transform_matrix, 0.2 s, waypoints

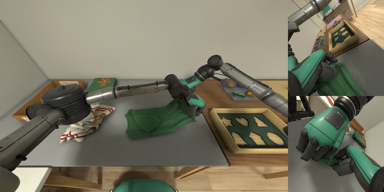R 520 -214 93, 1 -2 -100, -14 99 -2, 8, tips 16 40 122, 20 62 124, 4 64 124, -13 61 121, -28 62 109. L 417 -229 92, 0 -11 -99, -15 98 -11, 3, tips 15 -43 122, 21 -61 125, 4 -61 125, -13 -58 122, -27 -59 109. Base. Head 0 36. Camera 150 0 480, 71 0 -70, 0 -100 0
right matrix: -0.990 -0.139 0.012 0.520 -0.139 0.990 -0.017 -0.214 -0.009 -0.019 -1.000 0.093; gripper: 0.008; thumb: 0.016 0.040 0.122; index: 0.020 0.062 0.124; middle: 0.004 0.064 0.124; ring: -0.013 0.061 0.121; little: -0.028 0.062 0.109
left matrix: -0.989 -0.148 0.002 0.417 -0.148 0.983 -0.107 -0.229 0.014 -0.106 -0.994 0.092; gripper: 0.003; thumb: 0.015 -0.043 0.122; index: 0.021 -0.061 0.125; middle: 0.004 -0.061 0.125; ring: -0.013 -0.058 0.122; little: -0.027 -0.059 0.109
base: 0.000 0.000 0.000
head: -0.001 0.630

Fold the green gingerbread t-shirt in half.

right matrix: -0.989 -0.148 0.021 0.517 -0.148 0.988 -0.043 -0.198 -0.014 -0.046 -0.999 0.111; gripper: 0.000; thumb: 0.017 0.052 0.117; index: 0.021 0.054 0.123; middle: 0.004 0.061 0.123; ring: -0.013 0.060 0.121
left matrix: -0.989 -0.148 0.002 0.413 -0.147 0.980 -0.133 -0.212 0.018 -0.132 -0.991 0.110; gripper: 0.000; thumb: 0.017 -0.055 0.117; index: 0.020 -0.051 0.122; middle: 0.004 -0.058 0.123; ring: -0.013 -0.057 0.122; little: -0.027 -0.060 0.109
base: 0.001 0.000 0.000
